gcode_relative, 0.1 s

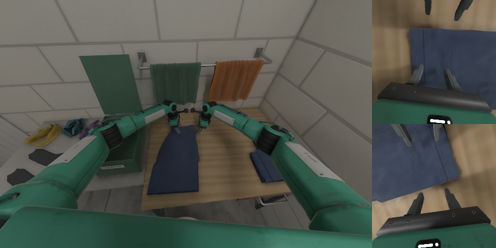R 731 -43 873, 0 26 -96, 100 0 0, 55. L 728 97 871, 0 -25 -97, -100 0 0, 55. Base. Camera 137 5 1555, 68 5 -73, 7 -100 0

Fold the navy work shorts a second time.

T1 G91 G1 X-0.2 Y-0.4 Z0.1
T2 G91 G1 X-0.2 Y-0.4 Z0.2
M100 (base) 12.0 -19.9 2.5
